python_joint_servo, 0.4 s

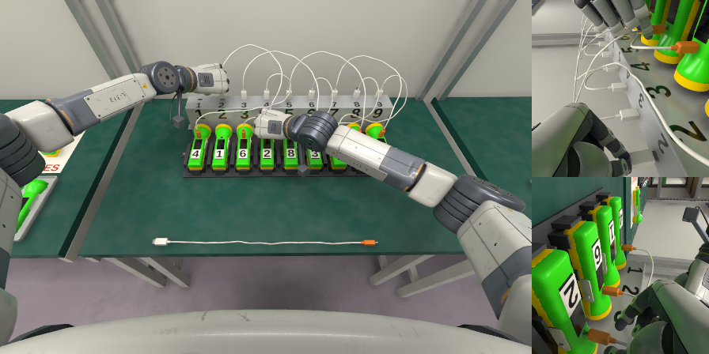R joints 53 28 -69 89 -139 28 138, 661 -3 95, 79 5 -61, -1 100 7, 10, tips 15 30 125, 15 66 125, 6 44 73, -10 40 65, -22 39 59. L joints 76 35 -88 68 -74 20 91, 771 141 155, 78 0 -62, -5 100 -7, 0, tips 13 -43 124, 16 -52 126, 6 -44 63, -10 -42 56, -22 -42 51. Torso joints 704. Base. Head 0 55. Camera 120 -1 605, 57 0 -82, 0 -100 0
right.servo_j([0.923, 0.494, -1.206, 1.559, -2.433, 0.493, 2.400])
right.gripper.move(0.010)
right.move_thumb(0.015, 0.030, 0.125)
right.move_index(0.015, 0.066, 0.125)
right.move_middle(0.006, 0.044, 0.073)
right.move_ring(-0.010, 0.040, 0.065)
right.move_little(-0.022, 0.039, 0.059)
left.servo_j([1.326, 0.616, -1.527, 1.195, -1.294, 0.347, 1.595])
left.gripper.move(0.000)
left.move_thumb(0.013, -0.043, 0.124)
left.move_index(0.016, -0.052, 0.126)
left.move_middle(0.006, -0.044, 0.063)
left.move_ring(-0.010, -0.042, 0.056)
left.move_little(-0.022, -0.042, 0.051)
torso.move(0.704)
base.move(0.000, 0.000, 0.000)
head.move(0.001, 0.961)

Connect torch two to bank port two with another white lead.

right.servo_j([0.930, 0.492, -1.208, 1.553, -2.423, 0.493, 2.395])
right.gripper.move(0.009)
right.move_index(0.015, 0.064, 0.126)
right.move_ring(-0.010, 0.040, 0.066)
right.move_little(-0.021, 0.039, 0.058)
left.servo_j([1.317, 0.611, -1.525, 1.181, -1.288, 0.355, 1.584])
left.move_thumb(0.017, -0.061, 0.117)
left.move_index(0.020, -0.033, 0.117)
